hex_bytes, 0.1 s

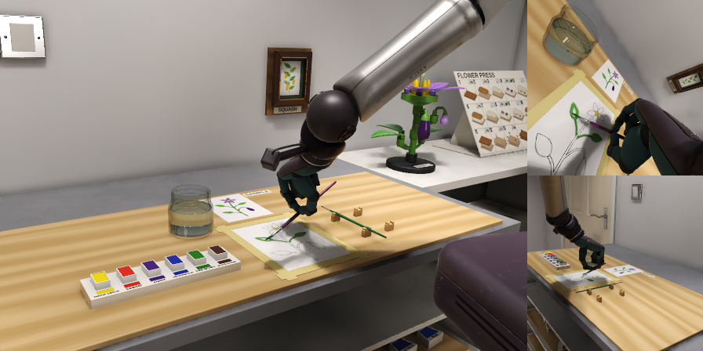R 83 313 820, 23 96 16, -51 -2 86, 0, tips 17 37 106, 19 53 109, 7 44 65, -10 42 58, -21 40 53. Base. Camera 359, 1 28 96, 100 -4 0

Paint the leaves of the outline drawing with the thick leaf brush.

7F9819800800800800FE9800800800800800800800800800800800800800800800800800800
